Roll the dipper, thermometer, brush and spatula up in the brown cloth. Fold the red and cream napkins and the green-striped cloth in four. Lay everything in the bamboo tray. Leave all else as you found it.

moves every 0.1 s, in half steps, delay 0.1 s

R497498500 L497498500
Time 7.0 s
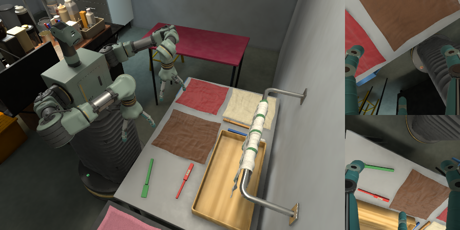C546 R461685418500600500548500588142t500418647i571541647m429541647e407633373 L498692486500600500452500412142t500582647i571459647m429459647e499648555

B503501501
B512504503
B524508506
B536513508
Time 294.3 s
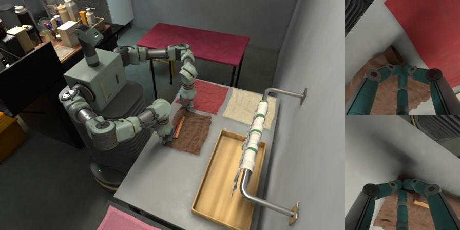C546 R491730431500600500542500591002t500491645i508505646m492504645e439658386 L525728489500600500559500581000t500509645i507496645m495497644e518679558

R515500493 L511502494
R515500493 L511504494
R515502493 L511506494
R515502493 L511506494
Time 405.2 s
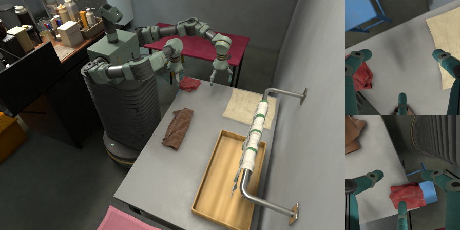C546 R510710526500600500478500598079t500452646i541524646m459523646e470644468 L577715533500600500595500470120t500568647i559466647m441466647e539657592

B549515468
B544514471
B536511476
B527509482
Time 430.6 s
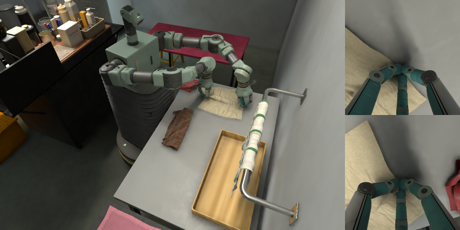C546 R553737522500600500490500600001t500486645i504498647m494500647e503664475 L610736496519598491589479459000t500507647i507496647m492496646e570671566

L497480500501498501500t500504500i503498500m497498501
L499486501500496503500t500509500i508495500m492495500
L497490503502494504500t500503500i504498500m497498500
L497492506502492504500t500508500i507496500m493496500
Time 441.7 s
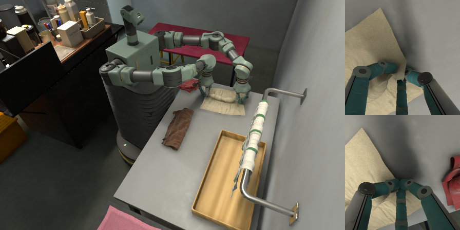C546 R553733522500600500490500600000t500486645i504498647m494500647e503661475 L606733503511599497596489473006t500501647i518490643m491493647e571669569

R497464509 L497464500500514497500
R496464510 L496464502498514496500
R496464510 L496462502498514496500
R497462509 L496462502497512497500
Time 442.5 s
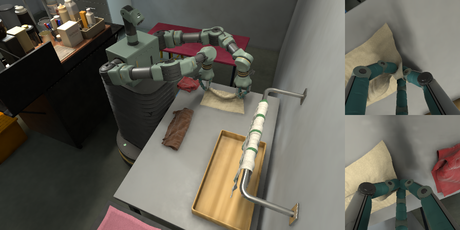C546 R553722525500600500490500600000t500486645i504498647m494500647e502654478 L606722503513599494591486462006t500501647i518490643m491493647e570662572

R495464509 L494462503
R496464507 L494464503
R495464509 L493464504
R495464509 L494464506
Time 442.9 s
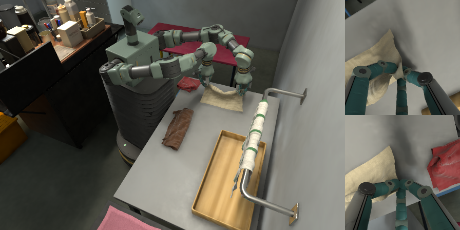C546 R553717527500600500490500600000t500486645i504498647m494500647e501651479 L605717503513599494591486462006t500501647i518490643m491493647e570659572

R495466509 L494466506
R496470507 L494470506
R496476504 L494476506
R497482503 L494482503
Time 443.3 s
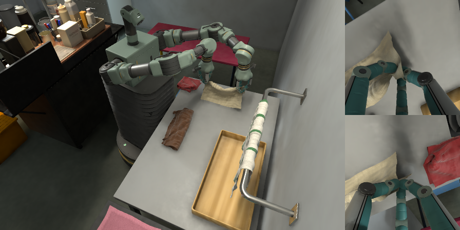C546 R553712528500600500490500600000t500486645i504498647m494500647e501647480 L605712504513599494592486462006t500501647i518490643m491493647e569656573

L496488502
hold
hold
hold
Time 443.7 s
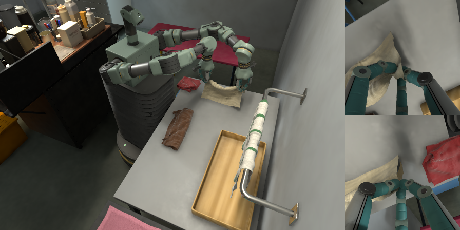C546 R553710528500600500490500600000t500486645i504498647m494500647e500646481 L605711504513599494592486462006t500501647i518490643m491493647e569655573

hold
hold
hold
hold
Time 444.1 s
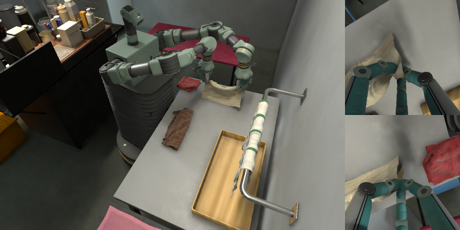C546 R553710528500600500490500600000t500486645i504498647m494500647e500646481 L605710504513599494592486462006t500501647i518490643m491493647e569655573

hold
hold
R497496500 L496496502501500499500
R499494507504500498500 L499494507504500498500
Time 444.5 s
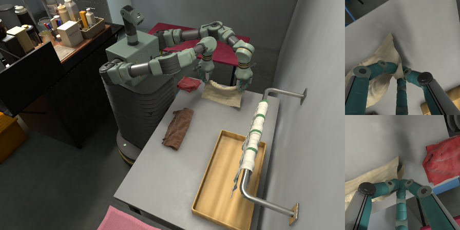C546 R553710528500600500490500600000t500486645i504498647m494500647e500646481 L605711504513599494592486462006t500501647i518490643m491493647e569655573

R500490514506500497500 L500490514507500496500
R503488525511500494500 L505486527511502494500
R507484537515500493500 L507484537515500493500
R511482549522500491500 L513482551521500490500
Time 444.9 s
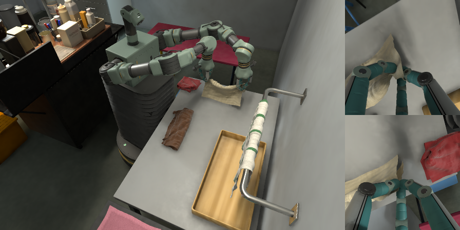C546 R553709531502600503490497599000t500486645i504498647m494500647e500646481 L605710507515599498591486461006t500501647i518490643m491492647e569654573

R516482559527500487500 L516484559525500488500
R517488566529500487500 L517488566529500487500
R517494569529500487500 L519492567529500487500
R517498569527500487500 L519496570528500488500
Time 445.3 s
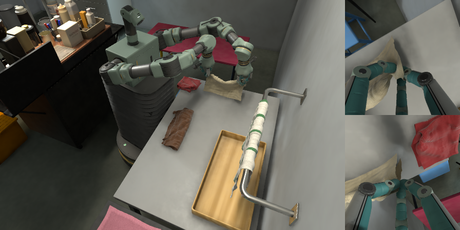C546 R556707540508598517490484598000t500486645i504498647m494500647e501650481 L608708517521597511590485459006t500501647i518490643m491492648e568649575

R519502570525500488500 L520500572525500488500
R519504570525500488500 L520504572525500488500
R519506570525500488500 L520506572525500488500
R520508569525500488500 L519508567525500488500
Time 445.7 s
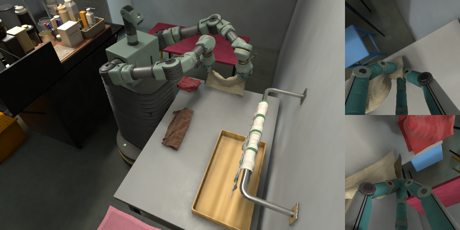C546 R560708552514594531488471595000t500486645i504498647m494500647e504655482 L612708528527593525589485457006t500501647i518490643m491492648e568647578

R520512566524500489500 L520512566524500489500
R522522567524500489500 L520520566524500489500
R522530567524500489500 L520528569524500489500
R519540559522500488500 L517538560521500490500
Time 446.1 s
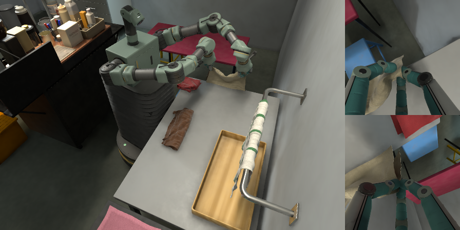C546 R564710563519588543486459590000t500487645i504498647m494500647e506663485 L616711539532587537588486455006t500501647i518490643m491492648e568646581

R514544546521500490500 L514546546520500491500
R506548528 L508548530514500494500
R502546516 L505546515
R499542507 L499540507
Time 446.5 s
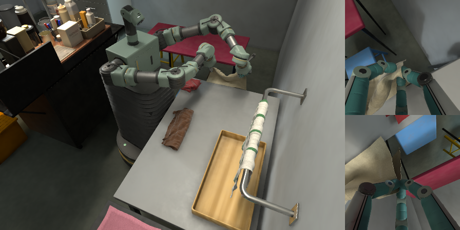C546 R567718571523582552484451586000t500487645i504498647m494500647e507673487 L619718547536582545588487454006t500500647i518490643m491492648e569649582

R497532503 L497532503
R497520500 L496520502
L497508500
hold
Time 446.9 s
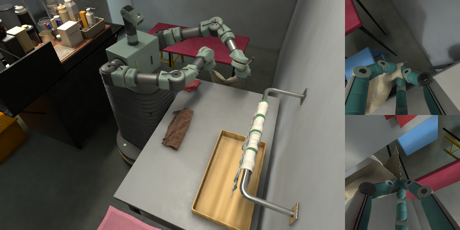C546 R567723572524582552484450585000t500487645i504498647m494500647e508677487 L619723548536581546588487454006t500500647i518490643m491492648e570652582

hold
hold
hold
hold
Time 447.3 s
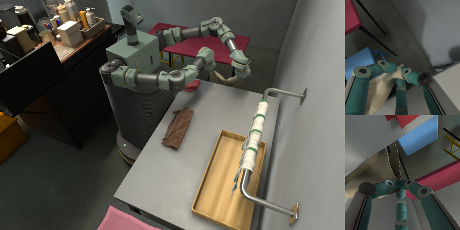C546 R567723571524582552484450585000t500487645i504498647m494500647e508678487 L619724548536581546588487454006t500500647i518490643m491492648e570653582

hold
hold
hold
hold
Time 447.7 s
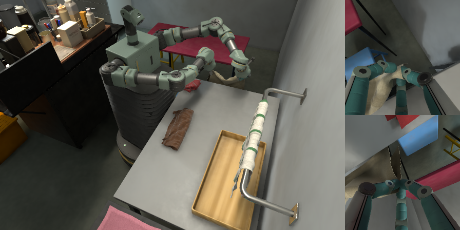C546 R567723571524582552484450585000t500487645i504498647m494500647e508678487 L619724548536581546588487454006t500500647i518490643m491492648e570653582

hold
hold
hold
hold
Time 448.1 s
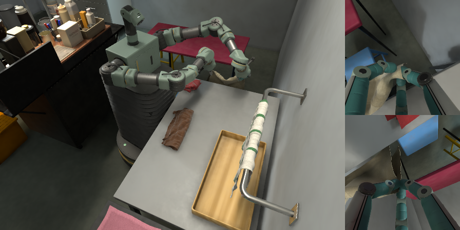C546 R567723571524582552484450585000t500487645i504498647m494500647e508678487 L619724548536581546588487454006t500500647i518490643m491492648e570653582

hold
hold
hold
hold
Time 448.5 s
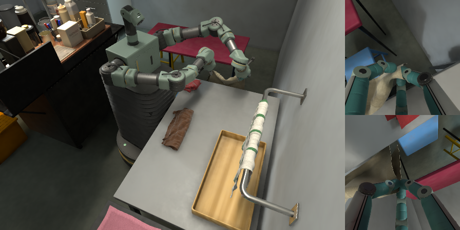C546 R567723571524582552484450585000t500487645i504498647m494500647e508678487 L619724548536581546588487454006t500500647i518490643m491492648e570653582

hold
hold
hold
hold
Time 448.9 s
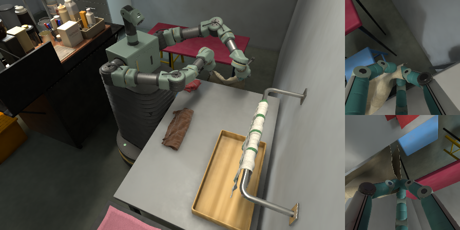C546 R567723571524582552484450585000t500487645i504498647m494500647e508678487 L619724548536581546588487454006t500500647i518490643m491492648e570653582

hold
R496500496 L497500494
R494502489 L495502487
R492506479 L494506478
R492510468 L491510469
